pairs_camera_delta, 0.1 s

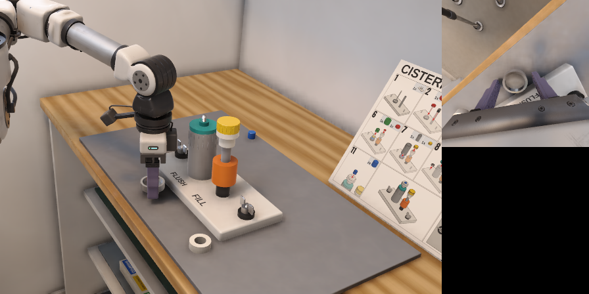R -135 69 1042, -7 88 47, -12 -47 87, 68. Base. Camera 595, 7 -88 -47

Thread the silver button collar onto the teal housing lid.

position x=+0 y=+0 z=+0 grip=-26 | base forward=+0 left=+0 turn_left=+0.0
